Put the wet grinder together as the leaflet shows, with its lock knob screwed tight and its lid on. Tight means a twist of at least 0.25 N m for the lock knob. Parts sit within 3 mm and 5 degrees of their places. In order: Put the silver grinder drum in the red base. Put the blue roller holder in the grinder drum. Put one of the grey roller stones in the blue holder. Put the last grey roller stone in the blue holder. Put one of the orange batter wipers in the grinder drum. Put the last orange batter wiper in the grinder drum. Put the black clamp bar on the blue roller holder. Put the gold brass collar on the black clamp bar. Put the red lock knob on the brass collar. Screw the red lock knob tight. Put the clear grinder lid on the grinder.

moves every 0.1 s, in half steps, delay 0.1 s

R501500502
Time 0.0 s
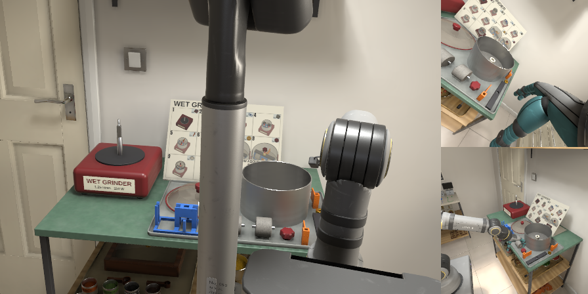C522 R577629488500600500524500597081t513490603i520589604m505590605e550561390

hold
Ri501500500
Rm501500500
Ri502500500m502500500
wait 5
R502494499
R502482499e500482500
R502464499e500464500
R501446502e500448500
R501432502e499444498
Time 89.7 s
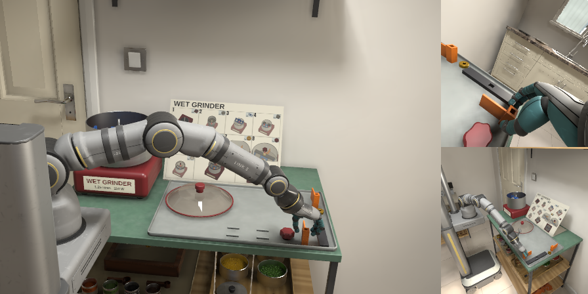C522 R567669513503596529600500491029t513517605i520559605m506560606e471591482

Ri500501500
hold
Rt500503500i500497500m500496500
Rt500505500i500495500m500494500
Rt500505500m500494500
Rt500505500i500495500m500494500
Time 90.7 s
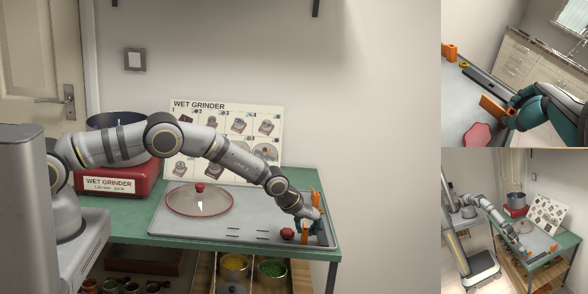C522 R567669513503596529600500491015t513524605i520552606m506552606e471591482

Rt501516495i499495498m499493497
Rt501516494i499494497m500492496
Rt501516495i499492497m500491496
hold
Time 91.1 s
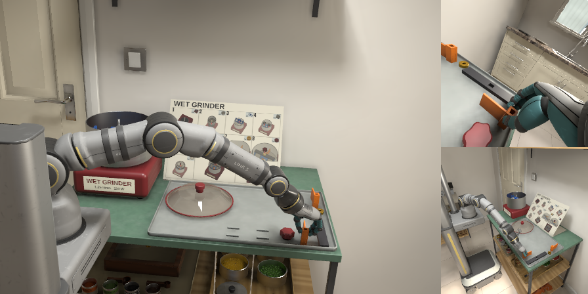C522 R567669513503596529600500491013t513526604i520552605m505551606e471591482

hold
R498484501i498493498
R498468501
R493448507
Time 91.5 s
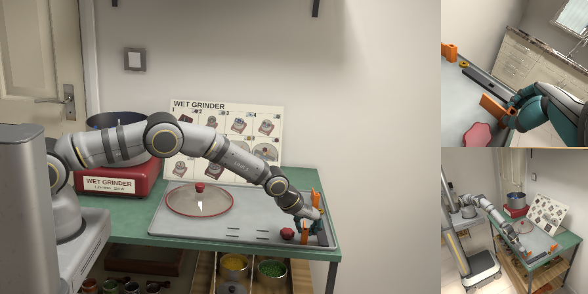C522 R567669513502596529600500491013t513526604i520551605m506551605e471591482

R484436516
R463434538
R440440561
R419446580
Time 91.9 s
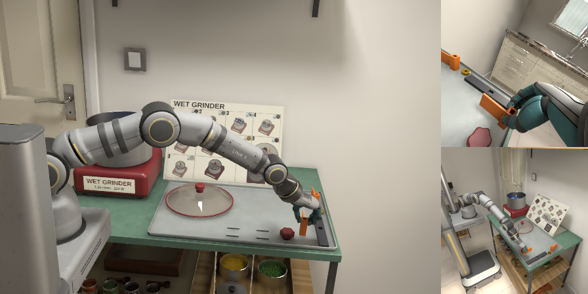C522 R565660515503596529600500491013t513526604i520552605m506551605e469583483

R407450591500498500500
R401452593
R398452592
R398452592e419444551
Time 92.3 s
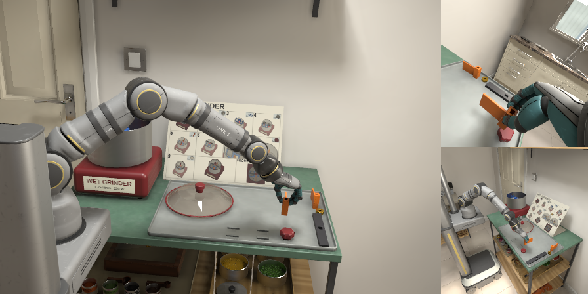C522 R552652528503596529600500491013t513526604i520552605m506551605e459571492

R396450592
R395452590500498500500
R393452588
R392452587
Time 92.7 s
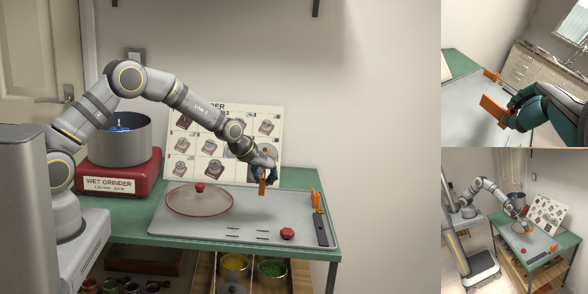C522 R536645543503595530600500492013t513526604i520552605m506551605e446563500

R391452585498498501500
R390452584
R390452584500498500500
R389450582
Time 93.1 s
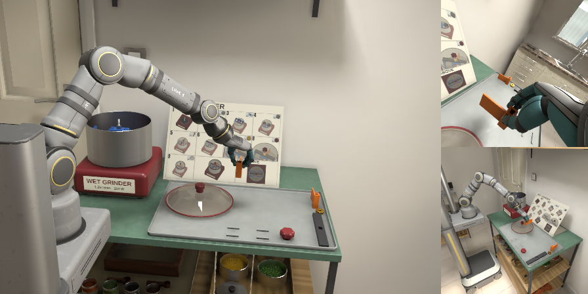C522 R519637556503596529600499493013t513526604i520552605m506551605e432558506

R387452579500498500500
R385452577
R385452577499498498500
R384452575
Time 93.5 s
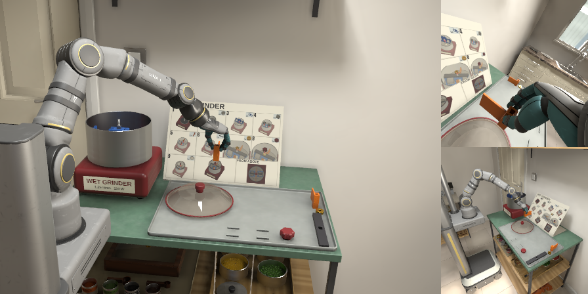C522 R501630569503595530600499494013t513526604i520552605m506551605e419555507

R383452574
R382452572500498500500
R383452569
R381452568e463500496
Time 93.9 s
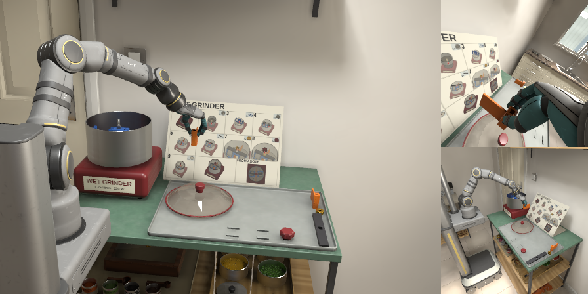C522 R483622581503596529600498495013t513526604i520552605m506551605e409554507

R380452566500498500500
R379452564
R378454563
R375458562500498500500
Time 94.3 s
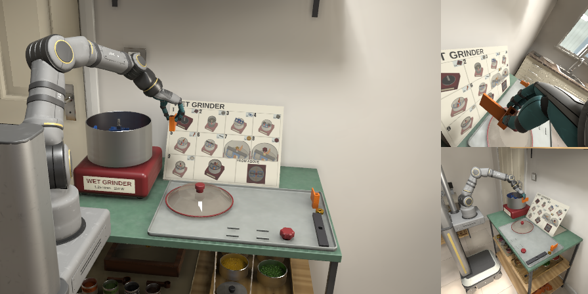C522 R464614592503596529600498495013t513526604i520552605m506551605e403554507

R373464559
R370470558
R369474557500498500500
R371484556
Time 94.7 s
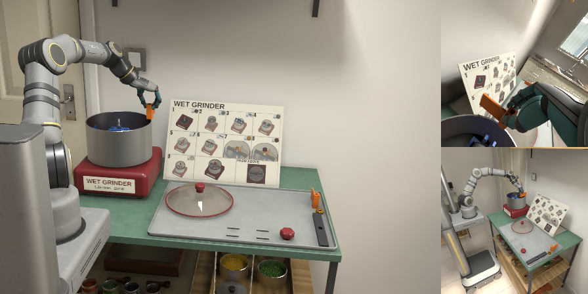C522 R444608601503596529600498496013t513526604i520552605m506551605e397558510

R377500551
R405534539
R437568524
R468586513
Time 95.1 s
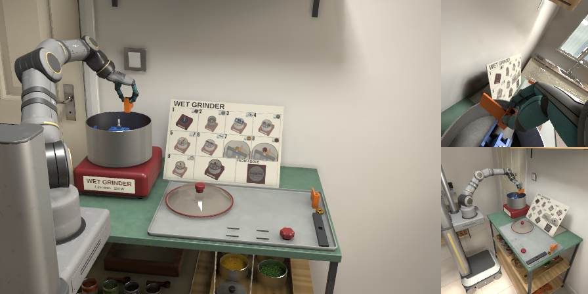C522 R425608610503596529600498497013t513526604i520552605m506551605e392565516

R489586505
R498568501
R502552499
R502530499
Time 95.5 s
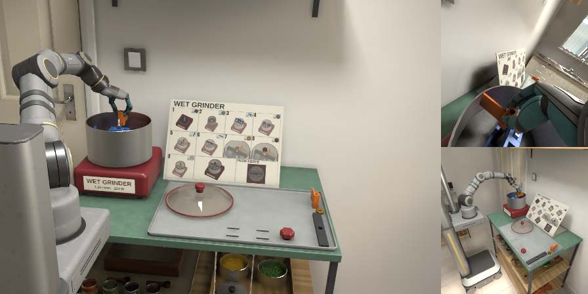C522 R420621611503596529600498497013t513526604i520552605m506551605e389569518

hold
hold
hold
hold
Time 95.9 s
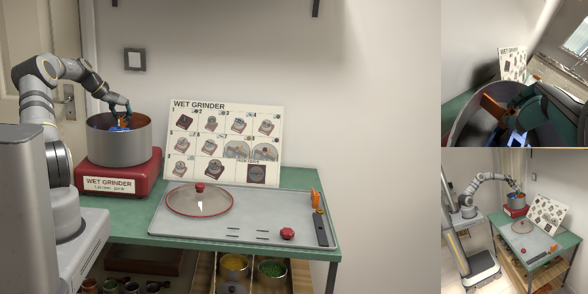C522 R420624611503595530600498497013t513526604i520552605m506551605e388570518

hold
hold
R504500499
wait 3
Rm499492497
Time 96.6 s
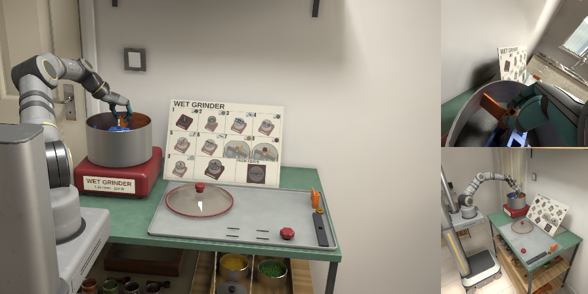C522 R421625611503596529600498497013t513526604i520552605m506551605e388569518

R502498499
hold
hold
hold
hold
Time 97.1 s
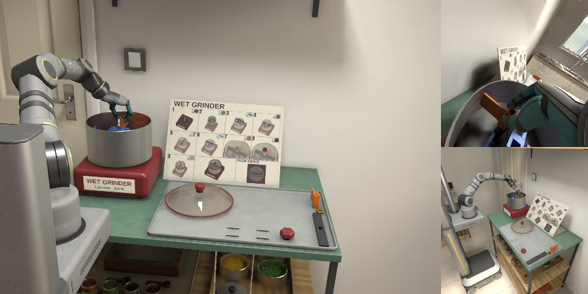C522 R421625611503596529600498497013t513526604i520552605m505551606e388569518

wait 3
R503502501
R503504501
R504508502
hold
R501504502
R500502500
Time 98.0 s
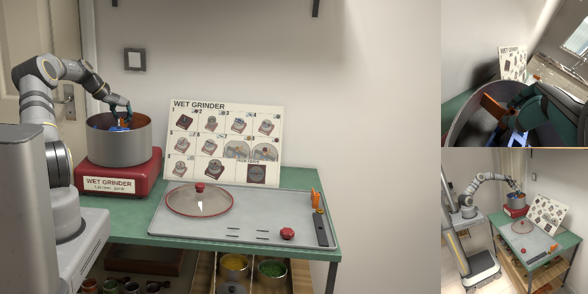C522 R421626611503596529600498497013t513526604i520552605m505551606e388570518

R502504499
R502508499
R503510501500498500500
R501512502
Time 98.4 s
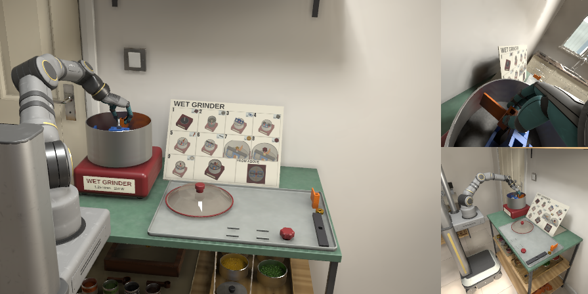C522 R421626611503596529600498497013t513526604i520552605m505551606e388570518

R501514502498498501500
R500514500
R502514499498498501500
R500514500
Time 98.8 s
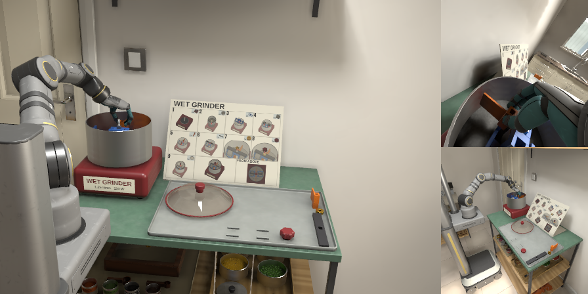C522 R421629611503596529600498498013t513526604i520552605m505551606e388571519

R500516500499498498500
R501516502499498498500
R503516501
R503514501
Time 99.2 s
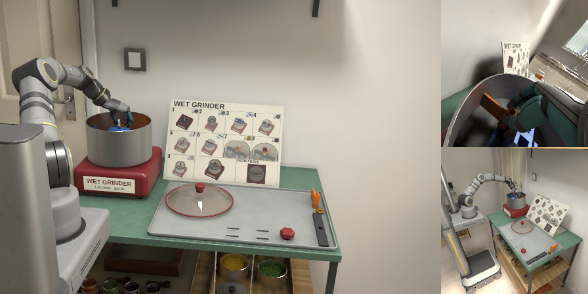C522 R421631611503596528600498499013t513526604i520552605m505551606e388571519

R502514499
R502514499
R500516500t500515495i499492497
R500514500
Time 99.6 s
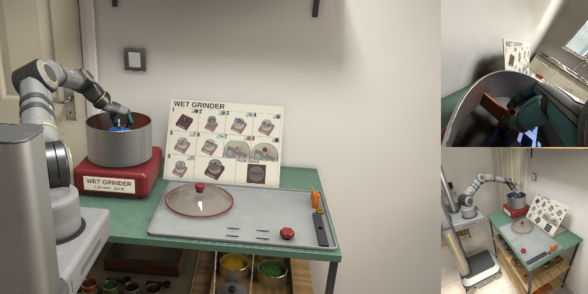C522 R421634611503596528600497499013t513526604i520552605m505551606e387572520

R500512500
R502510499
Rt500512497i499494498m500494498
Rt500511497i499495498
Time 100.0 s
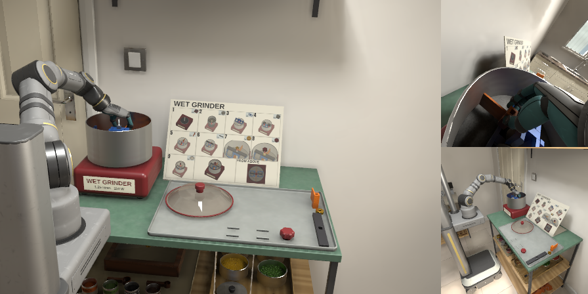C522 R421636612503596528600497499013t513526604i520551605m505551606e387573520

hold
hold
Rt500508498i500496499m500496499
Rt500502500i500499500m500499500
Rt500499500i500501500m500501500
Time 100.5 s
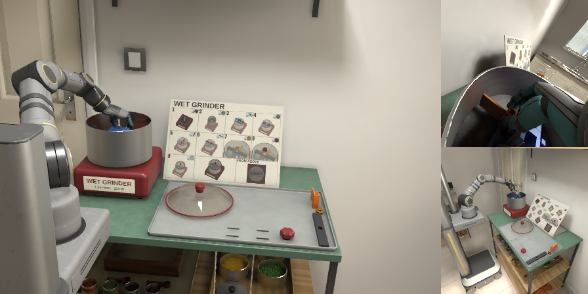C522 R421636611503596528600497499014t513525605i520552605m506551606e387573520

Rt500499500i500501500m500501500
Rt500498500i500502500m500502500
Rt500498500i500503500m500503500
Rt500495500i500505500m500507499
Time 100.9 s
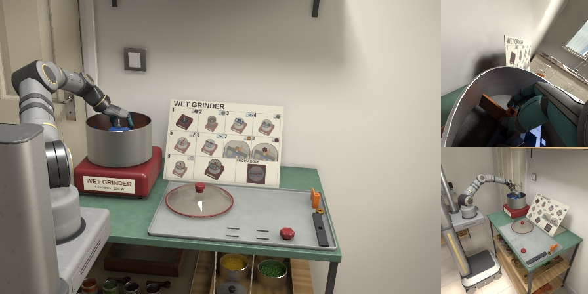C522 R421636611503596528600497499017t513523605i520553605m506553606e387573520

Rt500497500
Rm500503499
hold
hold
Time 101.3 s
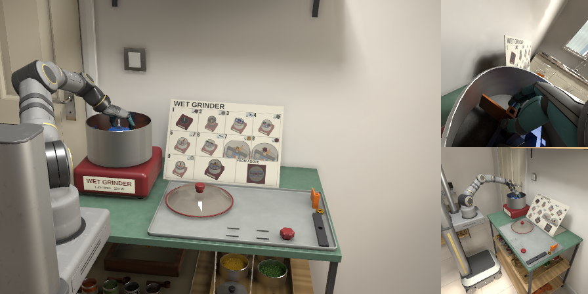C522 R421636611503596528600497499026t512520605i520558605m506559605e387573520

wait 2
R503498501
R503496501
R503490501
R500482500
R500464500
R506446498
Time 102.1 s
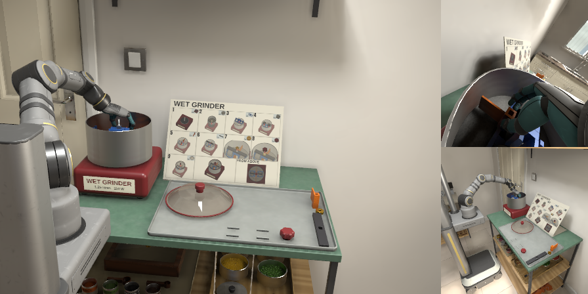C522 R421634612503596528600497499026t512520605i520558605m506559605e387572520

R521428492498500501500
R545422484496500501500
R575428472491500501500
R602442461488500501500
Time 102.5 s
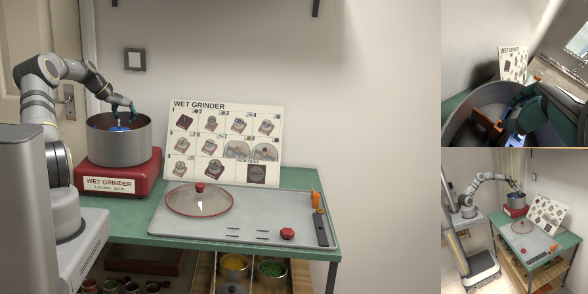C522 R424624610502596527600498499026t512520605i520558605m506559605e389569518

R620454456486500500500
R626466454484500501500
R629486452483500500500
R627510451481500501500
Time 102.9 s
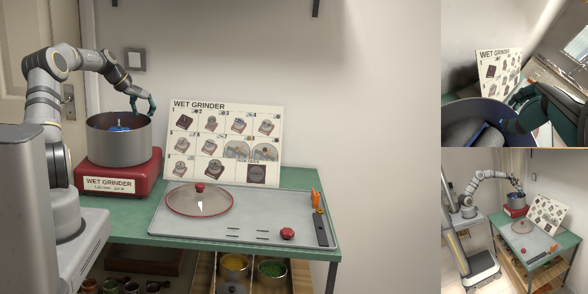C522 R442617603502598520600498500026t512520605i520558605m506559605e396563516

R623536453481500501500
R617556455484500501500
R608574459486500500500
R600588462486500500500
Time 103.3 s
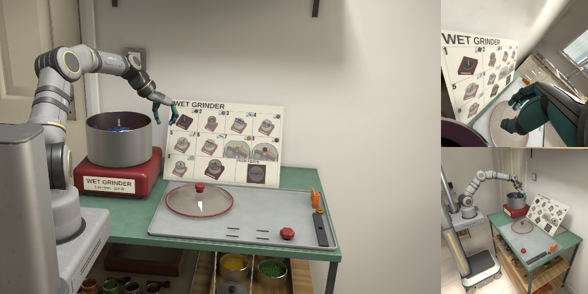C522 R462622595501600510600499500026t512520605i520558605m506559605e404563516

R596596463486500500500
R594598464488500501500
R593598465488500501500
R588594466490500500500
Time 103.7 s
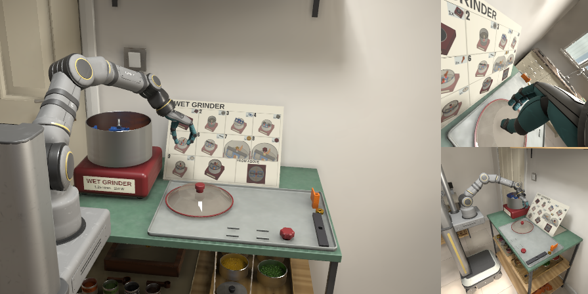C522 R477637589501600502600499500026t512520605i520558605m506559605e410567521

R579584470493500500500
R567572473493500500500
R553556478
R540542484
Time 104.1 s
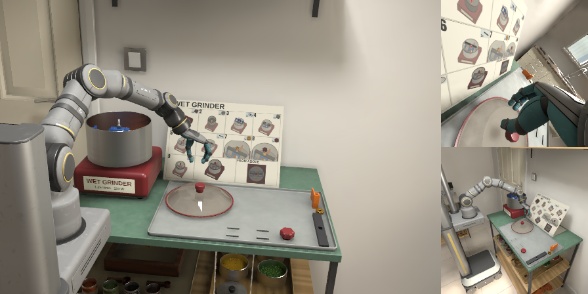C522 R490652584501600497600499500026t512520605i520558605m506559605e419576525

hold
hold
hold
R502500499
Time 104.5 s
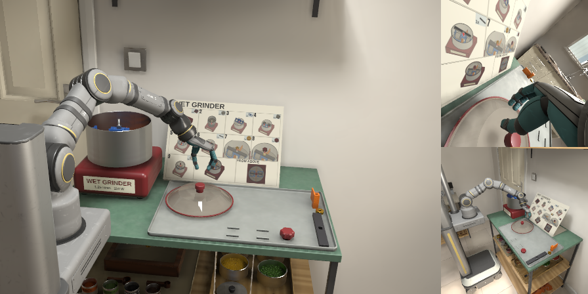C522 R493655583501600497600499500026t512520605i520558605m506559605e420577526

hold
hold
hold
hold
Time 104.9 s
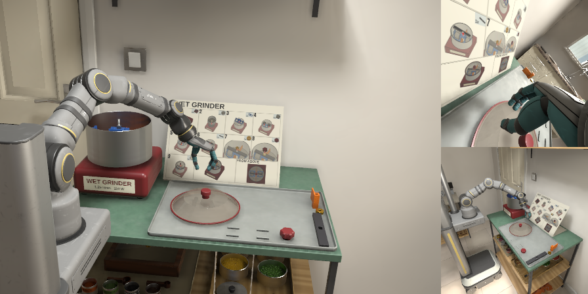C522 R493655583501600497600499500026t512520605i520558605m506559605e420577526

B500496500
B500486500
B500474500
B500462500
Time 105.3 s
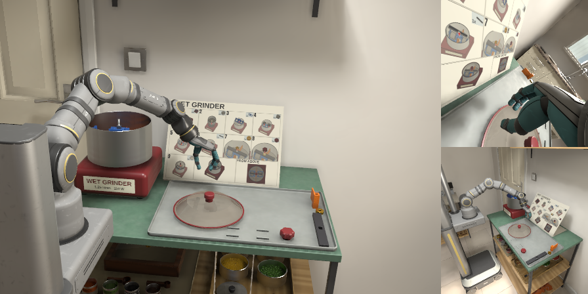C522 R496655583501600497600499500026t512520605i520558605m506559605e423577526

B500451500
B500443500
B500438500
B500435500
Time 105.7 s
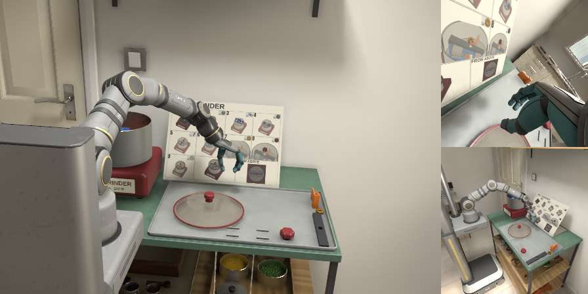C522 R518655581501600497600499500026t512520605i520558605m506559605e442577524

B499434500
B499436500
B500441500
B500448500
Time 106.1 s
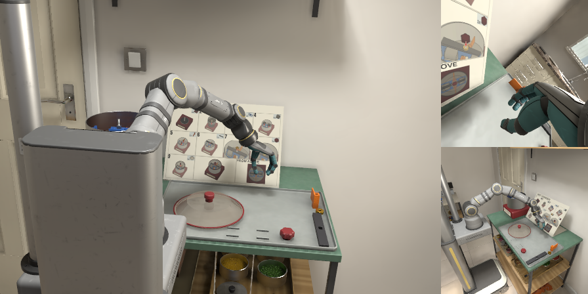C522 R545655578501600497600499500026t512520605i520558605m506559605e469577521

B500458500
B500470500
B500482500
hold
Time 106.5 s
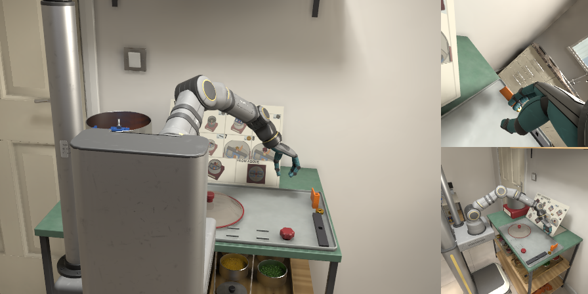C522 R561655577500600497600500500026t512520605i520558605m506559605e487577520

hold
hold
hold
hold
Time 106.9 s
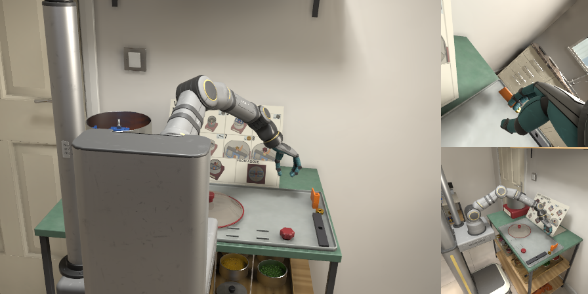C522 R561655577501600497600499500026t512520605i520558605m506559605e489577519

R508482497i500501500m500501500
R519466492498500501500
R545464484496500501500
R566480476491500501500
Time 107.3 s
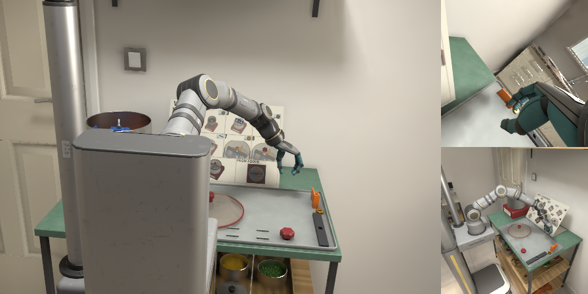C522 R563652576501600496600499500027t512519605i520559605m506559605e489577519

R584512471488500501500
R589540467488500501500
R585554468488500501500
R575554472490500500500
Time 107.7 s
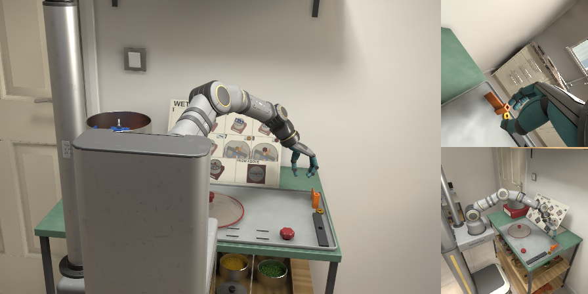C522 R575654571500600490600500500027t512519605i520559605m506560605e497580519

R558546479
R545534484
R526520489
hold
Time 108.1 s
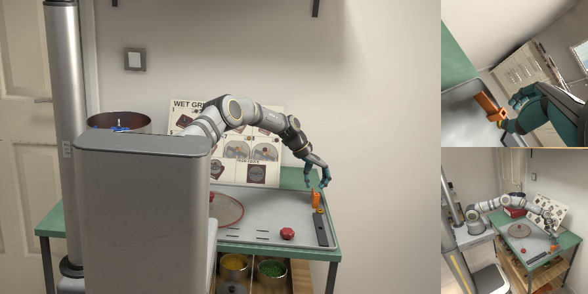C522 R585661568500599487600500500027t512519605i520559605m506560605e505589519

hold
hold
R500500500
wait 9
R500512500
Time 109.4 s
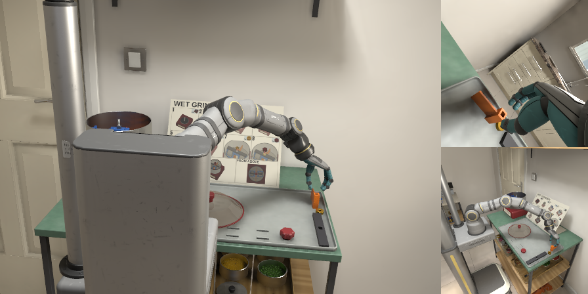C522 R586662567500599487600500500027t512519605i520559605m506560605e506590518

R502524499
R502534499
R502536499
R500530500
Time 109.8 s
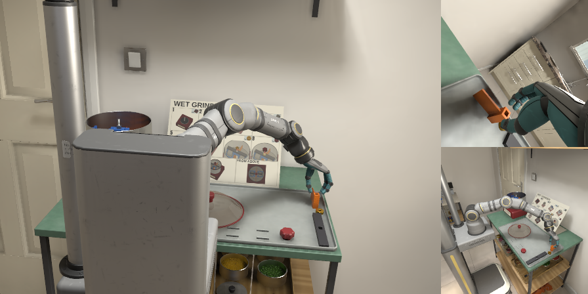C522 R586665567500599487600500500027t512519605i520559605m506560605e507592519

R500524500
hold
R500506500
hold
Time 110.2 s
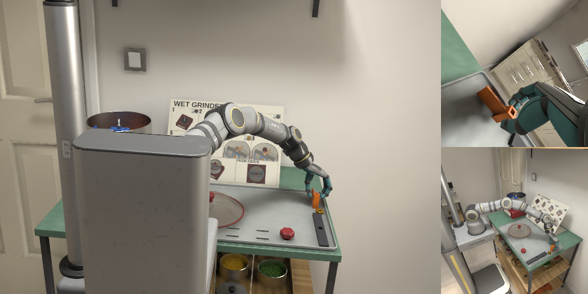C522 R586669567500599487600500500027t512519605i520559605m506560605e507594519

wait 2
Rt500504500i500498500m499497500
Rt500506500i500495500m499495500
Rt500506500m500495500
Rt500505500i500495500m500495500
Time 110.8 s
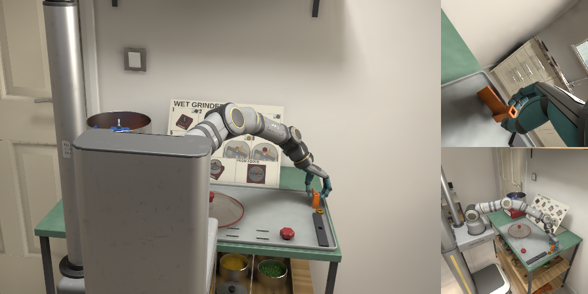C522 R586669567500599487600500500022t513522605i520557605m505557605e507594519

Rt500505500i500495500m500495500
Rt500501500i500495500m500497500
Rt501506498i499498499m500498499
Rt501513496i499497498m500496498
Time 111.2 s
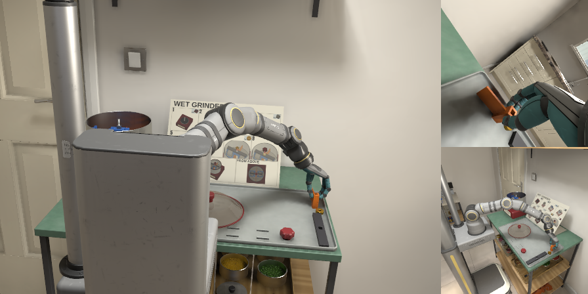C522 R586669567500599487600500500015t512525605i521553606m505553606e507594519

Rt502518494i498495498m500494497
Rt501516495i499493498
Ri499492498m499493497
hold
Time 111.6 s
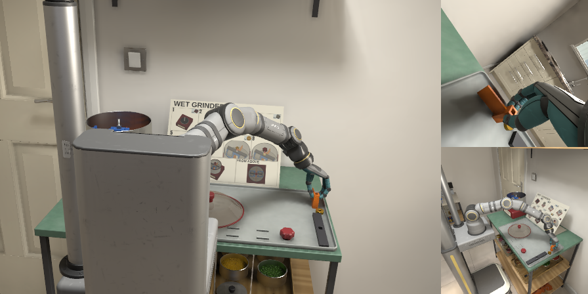C522 R586669567500599487600500500013t513528604i520554605m506553605e507594519

hold
R500486500
R498470501
R486450505500496500500
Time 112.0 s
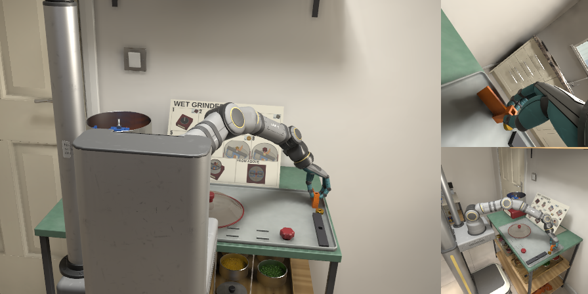C522 R586668567500599487600500500013t512527605i520553605m505553605e507594519

R471438511498490501500
R442438521498480501500
R417444531500468500500
R397450537500460500500
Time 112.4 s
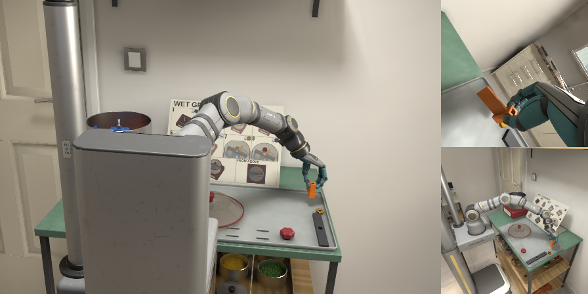C522 R581659569501599487600500506013t512527605i520553605m505553605e504587519

R390454538500454500500
R390456538500452500500
R393458535500450500500
R398460532500450500500
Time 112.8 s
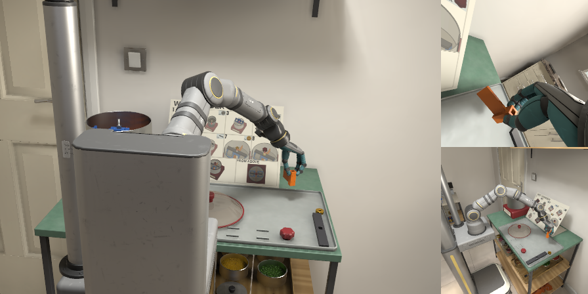C522 R564652575505599488595499531013t512527605i520553605m505553605e492574517

R401462530498448501500
R405464527498450501500
R408464525498450501500
R409464524500450500500
